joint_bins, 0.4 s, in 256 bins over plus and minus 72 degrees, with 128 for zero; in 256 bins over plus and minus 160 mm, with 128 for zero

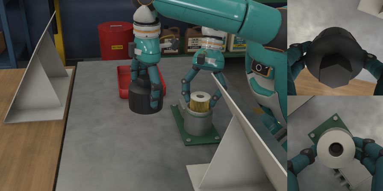R joints 139 28 -78 92 93 -75 139, 467 167 108, 24 26 -93, 73 -68 0, 52, tips 0 -34 145, 12 35 147, -12 34 146. L joints 142 53 -96 46 -68 103 118, 654 239 193, 0 1 -100, -8 100 1, 74, tips 0 47 145, 12 -44 147, -12 -45 147. Torso joints 331. Base. Camera 854 885 556, -25 -84 -48, -96 29 0

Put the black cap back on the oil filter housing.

129 128 129 127 129 126 126 151 128 116 128 128 138 128 128 139 128 128 128 128 128 128 128 128 121 128 128 128 128 128 128 128 128 128 128 128 128 128
